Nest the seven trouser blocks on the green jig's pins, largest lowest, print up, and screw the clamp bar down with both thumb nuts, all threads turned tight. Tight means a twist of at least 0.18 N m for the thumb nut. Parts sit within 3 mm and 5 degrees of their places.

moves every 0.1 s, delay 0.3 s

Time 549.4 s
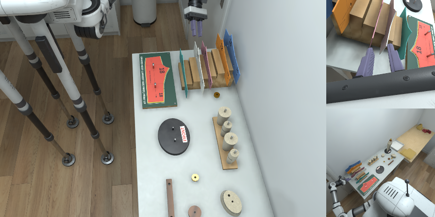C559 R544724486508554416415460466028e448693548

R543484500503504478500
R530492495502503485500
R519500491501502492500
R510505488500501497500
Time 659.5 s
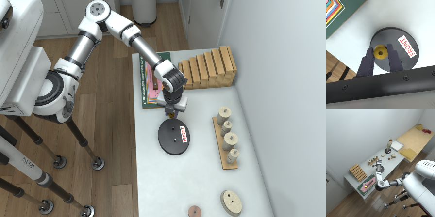C559 R505737385500600500597500476027e439659442

R478493559501453501500e455490502
R480497553501458501500
R483501544501465501500
R490502527500479500500
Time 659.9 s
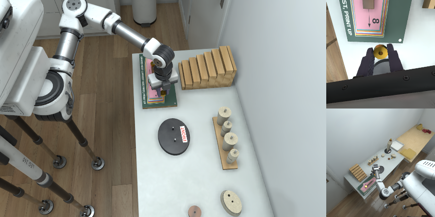C559 R497734409500600499591501542027e417659448

R497501510500492500500
hold
hold
hold
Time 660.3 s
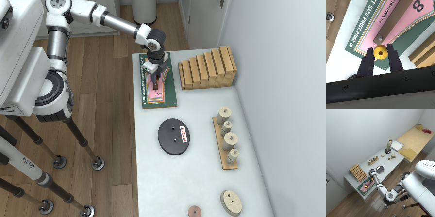C559 R490733426499600500562501579027e405657448

R497507500
R496514501
R496517501
R498515501501500499500
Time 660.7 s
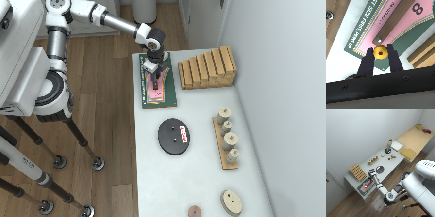C559 R490734427499600500560501580027e405657448

R499512500
R500508500
R501506500
R500506500
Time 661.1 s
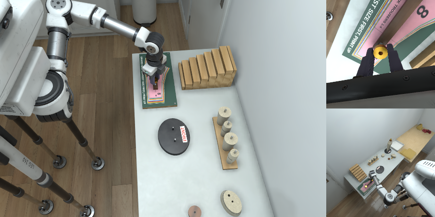C559 R489740428499600500560501580027e405659449

R500507500
R500506500
R500504500
hold
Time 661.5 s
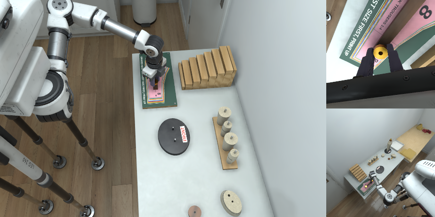C559 R489743428499600501560500580027e405660449

hold
R500501500500524501500
R500501500500549501500
R500501500500563501500
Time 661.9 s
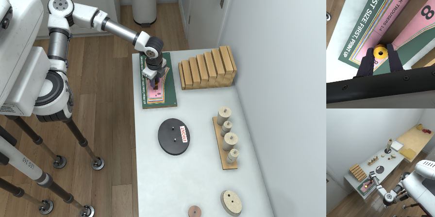C559 R489744428500600501560500580027e405661449

R500501500499564501500e497515504
R499501500499564501500
R499501500499564501500
R499501500500565501500
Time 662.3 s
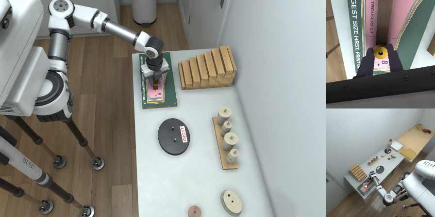C559 R489744428499600501596500529027e405663450

R499501500500565501500
R499501500500564501500
R499501500500564501500
R499501500500564501500
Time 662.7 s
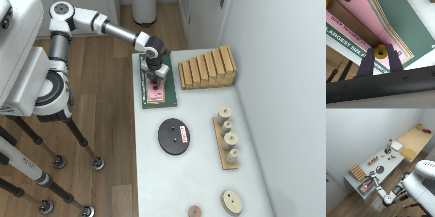C559 R489744428500600500582500443027e404668451

R499501500500564501500
R499501500500564501500e498510502
R498501500500564501500
R498501500500564501500
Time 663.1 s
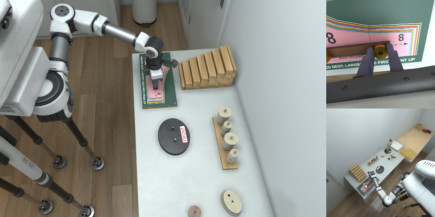C559 R489744427500600500519500402027e404671452

R499501501500564501500
R499501501500564501500
R499501501500564501500
R499501501500564501500
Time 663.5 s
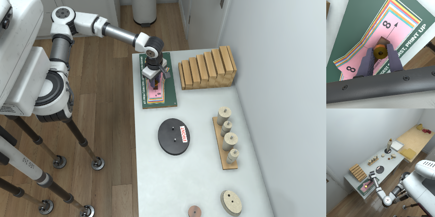C559 R489744427500600500436500423027e403674452

R499501501500564501500
R499501501501564501500
R499501501501564501500
R499501501500564501500e499507501
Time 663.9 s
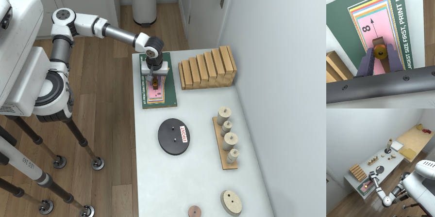C559 R489744427499600500401500512027e403676452

R499501501500564501500
R499501501500564501500
R499501501500560501510
R499501501501540501500
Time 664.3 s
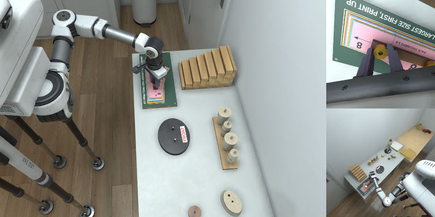C559 R489744427499600500438500578027e403678453

R499501501501517500500
R500500500500504500500
hold
hold
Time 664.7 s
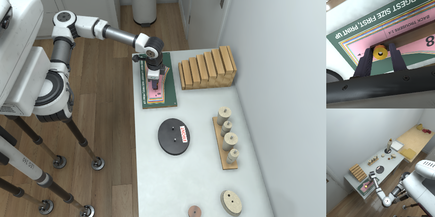C559 R489745428499600500510500599035e403680453

hold
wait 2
R500500500500476500500
R500500500500453500500
R500500500500440500500
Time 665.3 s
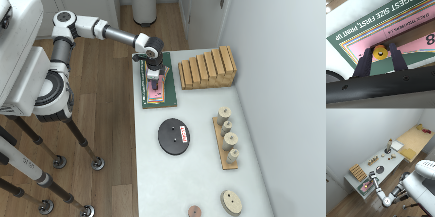C559 R489745428499600500514500599037e403680453

R500500500501440500500e501499500
R500500500501439500500
R500500500500439499500
R500500500500439499500
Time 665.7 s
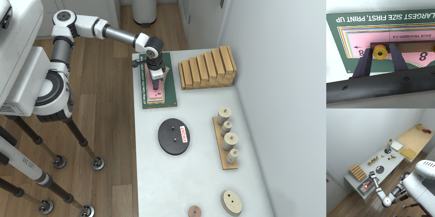C559 R489745428499600500463500593037e403678453

R500500500500439500500
R500500500500439500500
R500500500500439500500
R500500500500440499500
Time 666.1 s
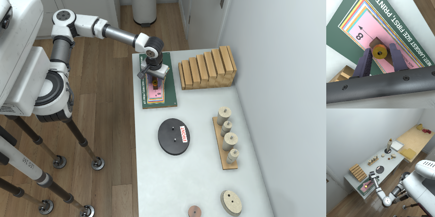C559 R489745428499600500406499534037e403678453

R500500500501440499500
R500500500501439500500e499497500
R500500500500439500500
R500500500500439500500
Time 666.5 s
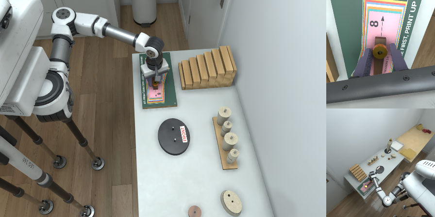C559 R489745428499600500412499452037e404675452

R500500500500439500500
R500500499500439499500
R500500500500440499500
R500499500501440500500
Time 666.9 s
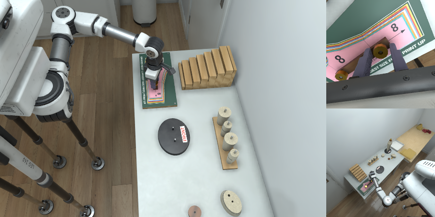C559 R489745428499600500477500403037e404673452

R500499500500439500500
R501500500500439500500e501494499
R500500500500439500500
R500500500501440500500
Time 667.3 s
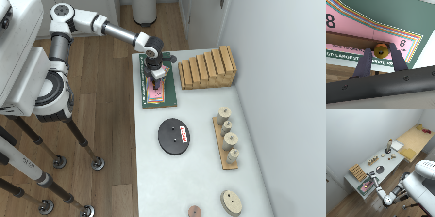C559 R489745428499600500557501418037e404670451

R500500500501440500500
R500500500500439499500
R500500500500443499463e502494498
R500500500500462500500
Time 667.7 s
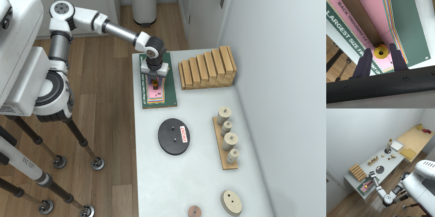C559 R489745428499600500599501489037e405667451

R500500500500483500500
R500500500
R500500500500500500500
hold
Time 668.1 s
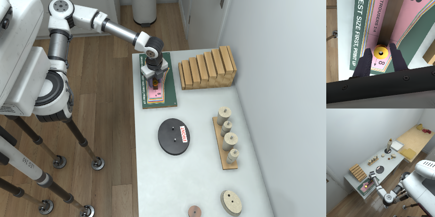C559 R489745428499600500584500555037e405664450

hold
hold
hold
R500500500500523500500
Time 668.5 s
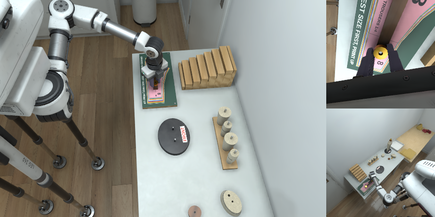C559 R489745428499600500579500561027e405664450

R500500500500547501500
R500500500500560501500
R499500499500561501500
R499500499500561501500
R499500499499561501500e497512503
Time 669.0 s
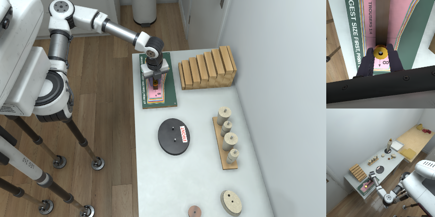C559 R489745428499600500597501524027e405665450

R499500500499561501500
R499500500500561501500
R499500500500560501500
R498500500500560501500
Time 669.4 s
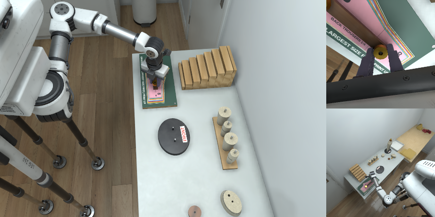C559 R489745428500600500583500444027e404669451

R498500500500561501500
R498500500500561501500
R498500500500561501500
R498500500500561501500e500508501
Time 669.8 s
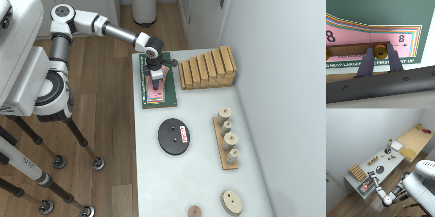C559 R489745427500600500513500401027e404672452

R498500501500561501500
R498500501500561501500
R498500501501560501500
R499500501501560501500
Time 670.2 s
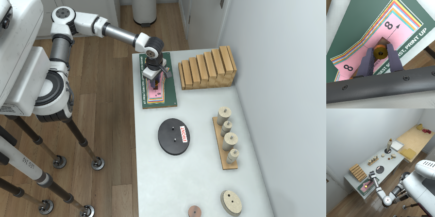C559 R489745427500600500434500425027e404674452

R499500501500561501500
R499500501500561501500
R499500501500561501500
R499500501500561501500e499508501
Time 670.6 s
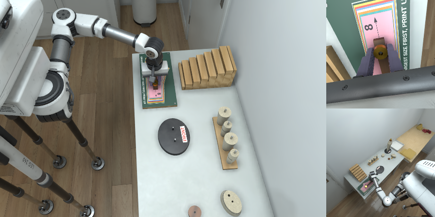C559 R489745427500600500400500499027e403676452

R499500501500561501500
R499500501500560501500
R500500501501560501500
R500500501501557500510
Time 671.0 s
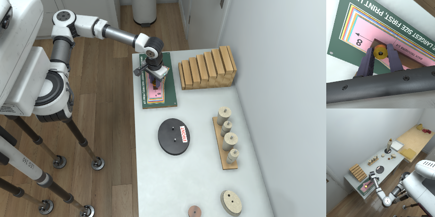C559 R489745427500600500426500567027e403679453

R500500501500539500500
R500500501500517500500
R500500500
hold
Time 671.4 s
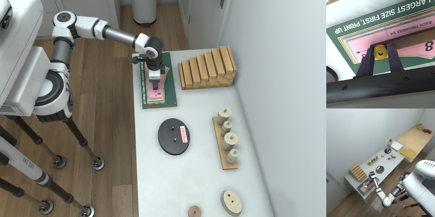C559 R489745427500600500507500600028e403680453

hold
hold
hold
hold
